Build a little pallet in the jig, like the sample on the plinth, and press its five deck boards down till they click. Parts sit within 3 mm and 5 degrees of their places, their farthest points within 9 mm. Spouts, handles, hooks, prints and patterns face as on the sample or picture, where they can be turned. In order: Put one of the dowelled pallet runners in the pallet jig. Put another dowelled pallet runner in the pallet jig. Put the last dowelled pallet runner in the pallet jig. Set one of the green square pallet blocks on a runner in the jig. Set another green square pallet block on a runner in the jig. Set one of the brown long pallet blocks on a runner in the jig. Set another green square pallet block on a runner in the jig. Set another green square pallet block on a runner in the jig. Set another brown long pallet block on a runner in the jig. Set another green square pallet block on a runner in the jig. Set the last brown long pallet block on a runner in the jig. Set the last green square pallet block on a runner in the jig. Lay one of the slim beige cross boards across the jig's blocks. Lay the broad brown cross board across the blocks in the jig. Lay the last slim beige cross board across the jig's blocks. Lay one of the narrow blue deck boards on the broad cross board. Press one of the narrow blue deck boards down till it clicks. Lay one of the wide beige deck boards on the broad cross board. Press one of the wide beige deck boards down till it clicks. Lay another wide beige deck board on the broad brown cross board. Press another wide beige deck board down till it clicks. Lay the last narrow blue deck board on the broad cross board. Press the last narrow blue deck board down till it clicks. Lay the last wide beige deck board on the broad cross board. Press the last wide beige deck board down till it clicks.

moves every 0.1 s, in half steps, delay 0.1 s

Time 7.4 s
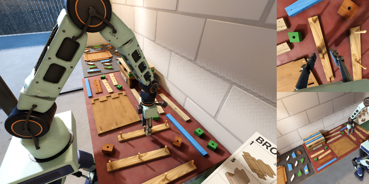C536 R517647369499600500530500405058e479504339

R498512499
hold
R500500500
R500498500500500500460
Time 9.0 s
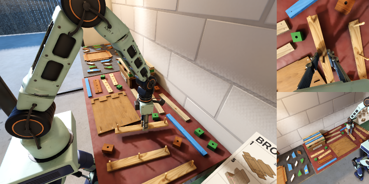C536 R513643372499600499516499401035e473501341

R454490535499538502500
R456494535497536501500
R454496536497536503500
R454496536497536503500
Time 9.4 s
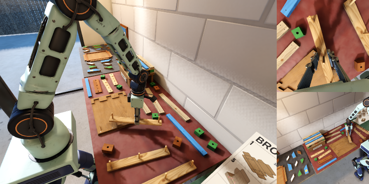C536 R504640380498600498488498401035e467499347

R454496536497536503500
R454498536497538503500e482500521
R453500538497538503500
R454500536497538501500
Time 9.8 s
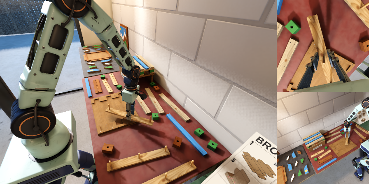C536 R493639388495600497461495408035e462498353

R455500537497536501500
R455500537497536503500
R454502536495536502500
R454502536496538500500
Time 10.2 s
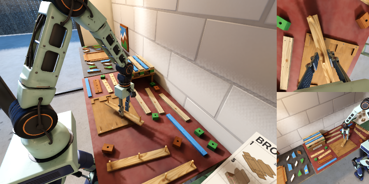C536 R484639396493600496437492422035e457499358

R454502536496538500500
R454502536496536500500
R455504537496536500500
R456506535496536500500
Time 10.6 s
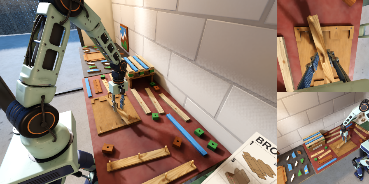C536 R474640404492599494418490443035e451500364

R466514527497524501500
R476520520499514502500
R487514510
hold
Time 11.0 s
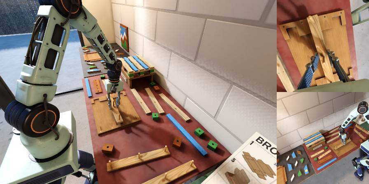C536 R466643411490599494409488460035e448502370

hold
R500500500
R500502500
R501508503
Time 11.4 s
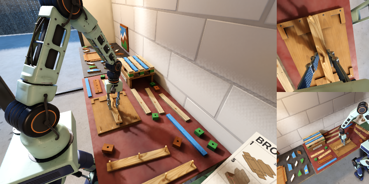C536 R465643411489599494409488461035e448502370

R502512505499500497500
R500514504
R499512502
R498508504
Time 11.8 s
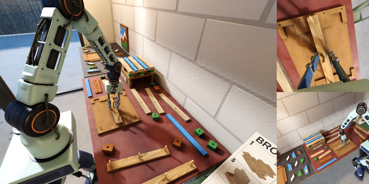C536 R465646412491599493409489461035e448504372

R498504505502500501500
R498502504504500502500
R502504501504500502500
R504502502
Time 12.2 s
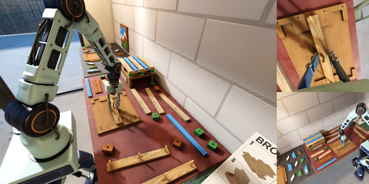C536 R465647412490599495409489461035e449504373

R506502501501500498500
R503504499503500493500
R501506498506500487500
R501508498506500485500
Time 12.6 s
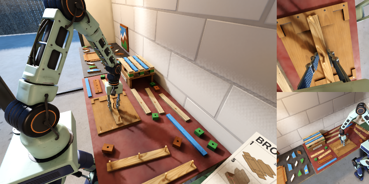C536 R465648412492600496409491460035e449504373

R500506500506500485500
R500504500
hold
hold
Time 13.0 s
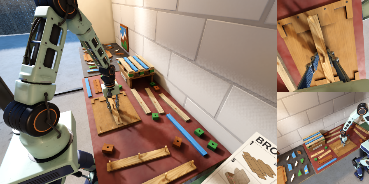C536 R465649412501600501408501460035e443503373

R503500499500500500510
R503500499500500500511
hold
R498496499
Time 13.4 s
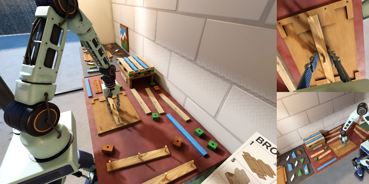C536 R465649412501600501408501460046e444503373

R499474497498496499500
R504452491498490499500
R513440471500480500500
R524442449500468500512
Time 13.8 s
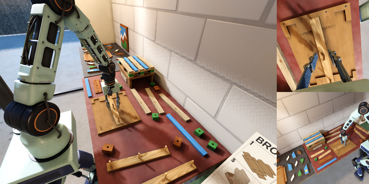C536 R465643411501600500410501457046e442500369

R531456433500462500500
R535472424500460500500
R537482420499460502500
R538488418497462501500
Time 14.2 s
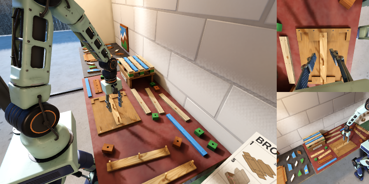C536 R471634398501600501424502435058e443492354

R538494418498462499500
R538498418498462499500
R539500416498460499500
R538500418498460499500
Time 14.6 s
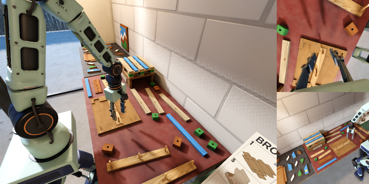C536 R480632380501600501446501416058e445489344

R538500418498460499500
R540500419498462499500
R539500416498460499500
R538500418498460499500
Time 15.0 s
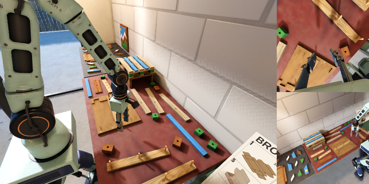C536 R488632362501600501472501404058e447488336

R538502418498460499500
R540502419498460499500
R540504419498462499500
R537508420498462499500
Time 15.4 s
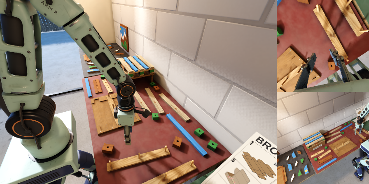C536 R496632344501600501502501400058e450488330

R528512436498468499500
R522514455498476499500
R512510477
hold
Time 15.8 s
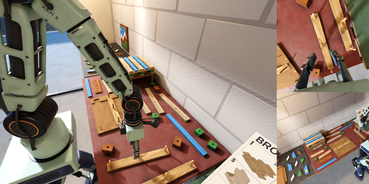C536 R502634329500600501525500403058e456490325

hold
hold
R514518504
R528538506500498500500
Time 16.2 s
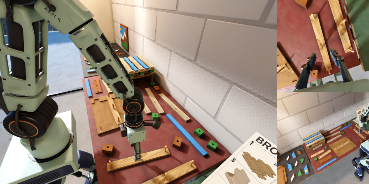C536 R503635329501600500526500403058e456490325

R534556506
R529562504
R516550503
R505532502
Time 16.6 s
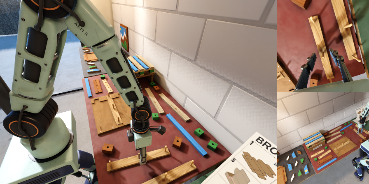C536 R509646330500600500527500404058e470497327

R500516500
hold
hold
R498498499500500500460
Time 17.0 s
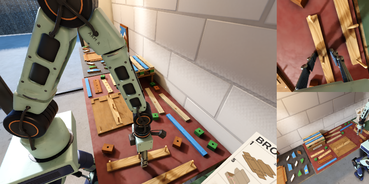C536 R510650330500600500527500404058e475500327

R500498500500500500460
R500500500500500500460
R500500500500500500460
R499500502500500500461
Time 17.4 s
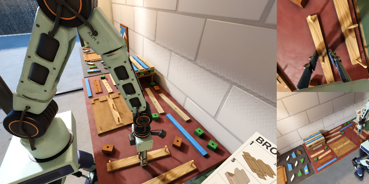C536 R510650330501600500527500404039e474500327

hold
R500496500
R498476499500498500500
R497454503499494502500
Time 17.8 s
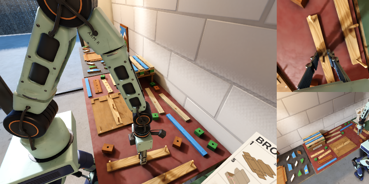C536 R510650330501600500527500404035e474500327

R487438516499482502500
R477432532499470502500
R470440548498464504500
R470454563498462504500
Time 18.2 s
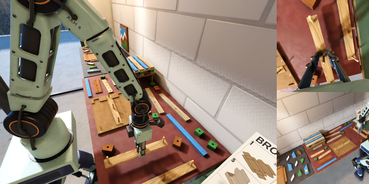C536 R507638333500600499539499408035e462493327

R472470575500462504500
R472480579500464504500
R471490581501464503500
R467494580501464503500
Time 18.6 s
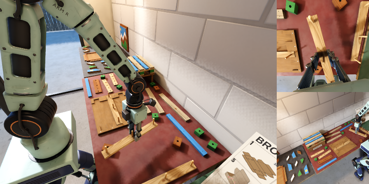C536 R501630349498600498563500423035e454490330

R459498578500464504500
R454500576500464504500
R451500572503464503500
R448500569503464503500e503502514
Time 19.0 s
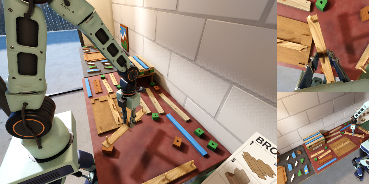C536 R493629366496600496582501443035e453490335

R443500565500464504500
R440500563500464504500
R434500561502464505500
R432500556502464505500
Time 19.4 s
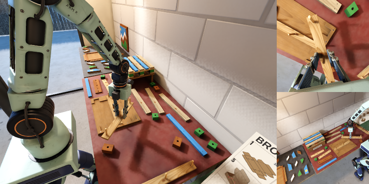C536 R480629381495600495594503467035e453491340

R430500550502464505500
R427502547502464505500
R423504541502464505500
R422506538502464505500
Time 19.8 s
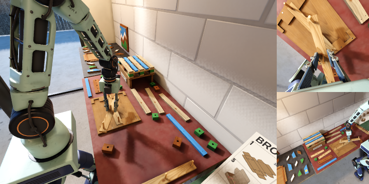C536 R465630392493600494600506494035e451491344

R423512541502464505500
R431520544502464505500
R440534548504464506500
R453544547504466506500
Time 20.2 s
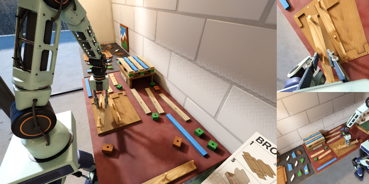C536 R449632401492599493597509521035e451494352

R473548532502476505500
R487546514501488503500
R496528505
R500508500
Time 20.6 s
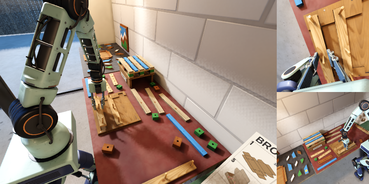C536 R442642408490599492591513539035e457501364

hold
hold
R501506498501500498500
R499514497503500499500
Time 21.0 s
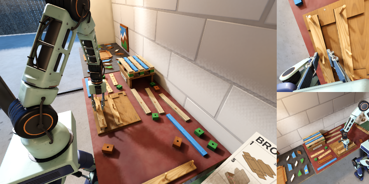C536 R442644408490599493591512539035e457502364

R497516497
R499514497
R499508502
R498502505
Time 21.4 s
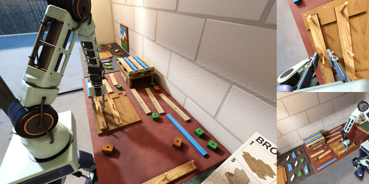C536 R442647408490599494591511539035e457503366

R500502504502500501500
R502504501504500502500
R504504500
R504502500501500498500
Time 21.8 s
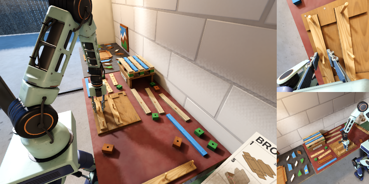C536 R442647408490599496591511539035e457503366

R503504499503500493500
R499504497506500487500
R500506496506500485500
R499506497506500487500
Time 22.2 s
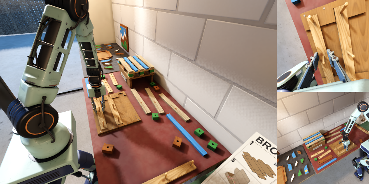C536 R442648408495600498592506539035e453502367

R499504497504500491500
hold
hold
R501502498500500500510
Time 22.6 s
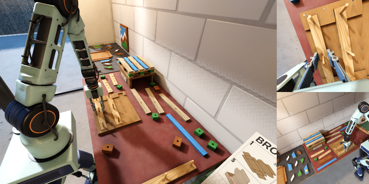C536 R441649408501600501592499540035e447500368

R501500498500500500511
R501498498
hold
hold
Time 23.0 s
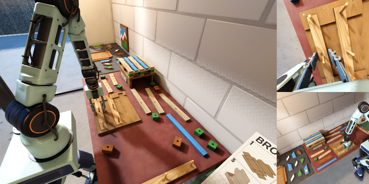C536 R441649408501600501592499540046e447500368

R499496502
R500476500
R501452498500502500500
R509432489500506500500
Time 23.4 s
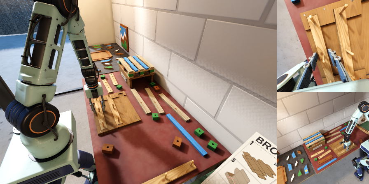C536 R441646408501600501592499540046e447499366

R522426475500512500512
R543448451499522502500
R561478431499530502500
R571496422499536502500
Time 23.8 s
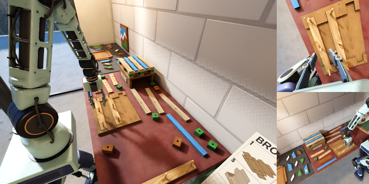C536 R446633402501600501595499531057e444491351

R571500422498536499500
R574500425498536499500
R577500429498536499500
R581500430498536499500
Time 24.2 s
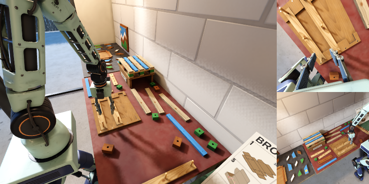C536 R462632385500600501600500505058e444488341

R581500430498534499500
R575498428500534500500
R569498423498536499500
R563500416498536499500
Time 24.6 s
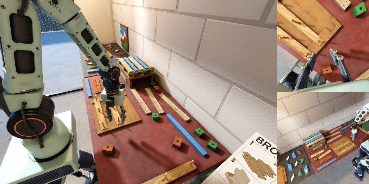C536 R479632370500600501598500478058e447488335

R557500414498534499500
R560500413498534499500
R563500416498536499500
R567500422498536499500
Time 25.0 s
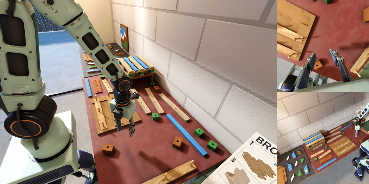C536 R492632351500600501588501453058e450488329

R569500421498536499500
R572500420498534499500
R571500422499534497500
R569500423498534499500
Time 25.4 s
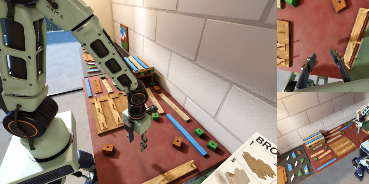C536 R507632333499600501573501431058e457490324

R569500423498534499500
R571502422498536499500
R567504427498534499500
R552512442498526499500
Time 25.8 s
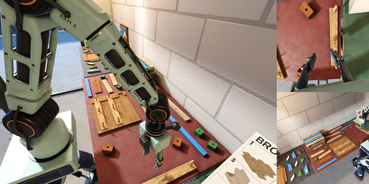C536 R522632316500600501552501415058e466494319

R535518461499520497500
R519514482499512497500
hold
hold
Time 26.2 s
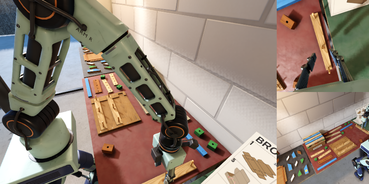C536 R530635307500600500538500408058e473499317

hold
hold
hold
R514518504
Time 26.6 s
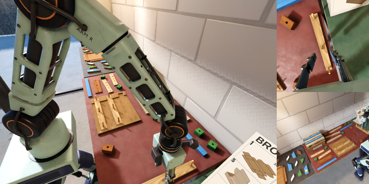C536 R530635307500600500538500407058e473499317

R529538508
R535556511
R529560508
R515550505
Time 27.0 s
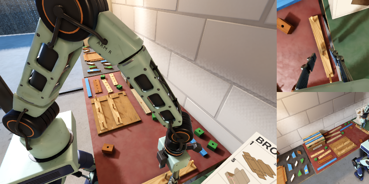C536 R535644309500600500538500408058e480504317

R505534502
R500516500
hold
hold
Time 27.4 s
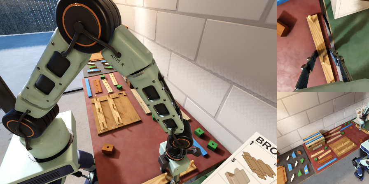C536 R537650309500600500538500408058e486509317

R500498500500500500460
R500500500500500500460
R500500500500500500460
R500500500500500500460
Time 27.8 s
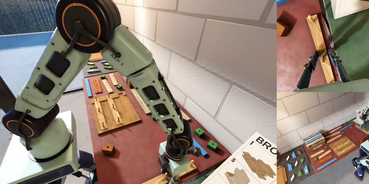C536 R537650309500600500538500408039e486509317

R500500500500500500464
hold
R500496500
R498476504500498500500
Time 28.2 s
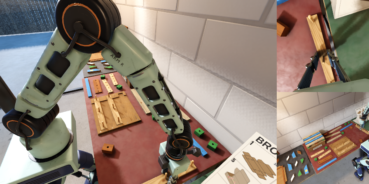C536 R537650309500600500538500408035e486509317

R494454513500492500500
R480446541499480502500
R468450569498470504500
R460464587498464504500
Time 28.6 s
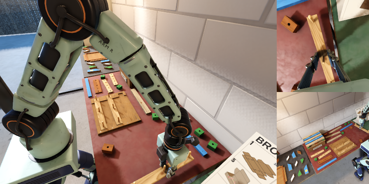C536 R534641315500600500547500412035e480504318

R457478595498462504500
R457490595498462504500
R456496596500464504500
R454498596500464504500
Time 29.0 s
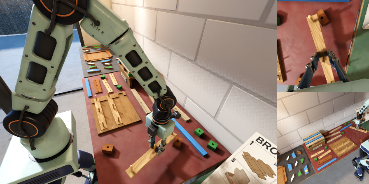C536 R525637335498600498570500429035e473498327

R457498595501464503500
R456500596501462503500
R456500596500462504500
R457500595500464504500
